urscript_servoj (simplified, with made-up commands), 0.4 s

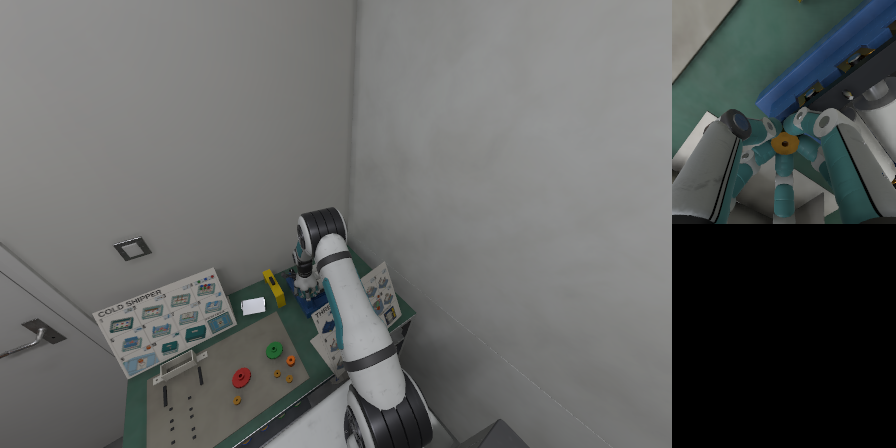R joints 11 55 91 0 34 84, 621 -105 142, 0 0 -100, -10 -100 0, 20, tips 0 -17 146, 16 -9 146, 13 14 146, -10 15 145, -16 -2 145. Torso joints 872. Base. Camera 16 138 1033, 67 -44 -60, -55 -83 0
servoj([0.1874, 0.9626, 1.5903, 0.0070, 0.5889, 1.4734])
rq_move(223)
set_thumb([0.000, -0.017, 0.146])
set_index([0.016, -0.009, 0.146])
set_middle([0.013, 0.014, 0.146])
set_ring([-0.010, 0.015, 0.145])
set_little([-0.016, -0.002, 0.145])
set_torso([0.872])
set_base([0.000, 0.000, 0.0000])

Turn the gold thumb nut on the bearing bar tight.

servoj([0.1864, 0.9617, 1.5888, 0.0091, 0.5886, 1.4742])
rq_move(215)
set_thumb([0.000, -0.021, 0.145])
set_index([0.020, -0.010, 0.145])
set_middle([0.015, 0.017, 0.145])
set_ring([-0.012, 0.018, 0.145])
set_little([-0.021, -0.004, 0.145])
set_base([0.000, 0.000, -0.0001])
